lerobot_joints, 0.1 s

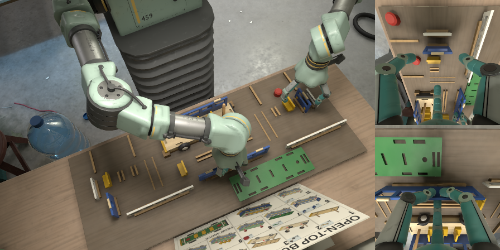R joints 93 4 -113 72 -103 82 -17, 546 17 73, 0 0 -100, -50 -87 0, 11, tips 0 -13 146, 12 7 147, -12 7 147. L joints 84 62 -91 114 -127 103 49, 437 326 117, 0 0 -100, 87 49 0, 96, tips 0 56 147, 48 -28 146, -48 -28 147. Torso joints 434. Base. Camera 781 -131 914, -44 9 -89, 38 92 -9
{"right_j1.pos": 93.0, "right_j2.pos": 3.7, "right_j3.pos": -113.2, "right_j4.pos": 71.9, "right_j5.pos": -103.0, "right_j6.pos": 81.6, "right_j7.pos": -17.5, "right_grip.pos": 7, "right_thumb_x.pos": 0.0, "right_thumb_y.pos": -12.9, "right_thumb_z.pos": 146.5, "right_index_x.pos": 11.6, "right_index_y.pos": 7.0, "right_index_z.pos": 146.5, "right_middle_x.pos": -11.6, "right_middle_y.pos": 6.7, "right_middle_z.pos": 147.1, "left_j1.pos": 84.4, "left_j2.pos": 61.9, "left_j3.pos": -90.8, "left_j4.pos": 113.8, "left_j5.pos": -127.4, "left_j6.pos": 103.4, "left_j7.pos": 49.3, "left_grip.pos": 67, "left_thumb_x.pos": 0.0, "left_thumb_y.pos": 55.8, "left_thumb_z.pos": 146.8, "left_index_x.pos": 48.4, "left_index_y.pos": -28.0, "left_index_z.pos": 146.4, "left_middle_x.pos": -48.4, "left_middle_y.pos": -27.9, "left_middle_z.pos": 147.0, "t1.pos": 433.8, "forward.pos": 0.0, "left.pos": 0.0, "turn_left.pos": 0.0}

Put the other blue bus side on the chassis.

{"right_j1.pos": 93.0, "right_j2.pos": 3.7, "right_j3.pos": -113.1, "right_j4.pos": 71.9, "right_j5.pos": -103.0, "right_j6.pos": 81.6, "right_j7.pos": -17.5, "right_grip.pos": 0, "right_thumb_x.pos": 0.0, "right_thumb_y.pos": -7.9, "right_thumb_z.pos": 146.5, "right_index_x.pos": 7.6, "right_index_y.pos": 4.0, "right_index_z.pos": 146.5, "right_middle_x.pos": -11.0, "right_middle_y.pos": 6.7, "right_middle_z.pos": 146.9, "left_j1.pos": 84.4, "left_j2.pos": 61.9, "left_j3.pos": -90.8, "left_j4.pos": 113.8, "left_j5.pos": -127.4, "left_j6.pos": 103.4, "left_j7.pos": 49.3, "left_grip.pos": 68, "left_thumb_x.pos": 0.0, "left_thumb_y.pos": 56.0, "left_thumb_z.pos": 146.8, "left_index_x.pos": 48.7, "left_index_y.pos": -28.3, "left_index_z.pos": 146.4, "left_middle_x.pos": -48.8, "left_middle_y.pos": -28.0, "left_middle_z.pos": 147.0, "t1.pos": 433.8, "forward.pos": 0.0, "left.pos": 0.0, "turn_left.pos": 0.0}
